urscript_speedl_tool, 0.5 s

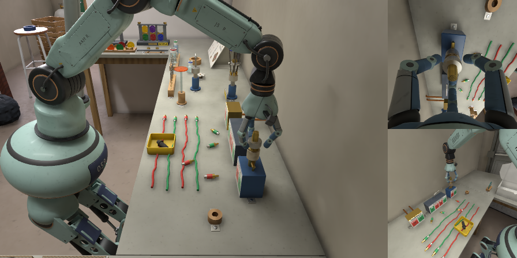R 176 438 663, 0 100 0, -90 0 43, 49, tips 0 -33 147, 28 16 147, -28 17 147. Camera 618, 0 52 86, 100 0 0

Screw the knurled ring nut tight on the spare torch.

speedl(in_tool([0.000, 0.000, 0.000, 0.00, 0.00, 0.00]), a=5)
rq_move(185)
set_thumb([0.000, 0.010, 0.000])
set_index([-0.009, -0.006, 0.000])
set_middle([0.008, -0.005, 0.000])
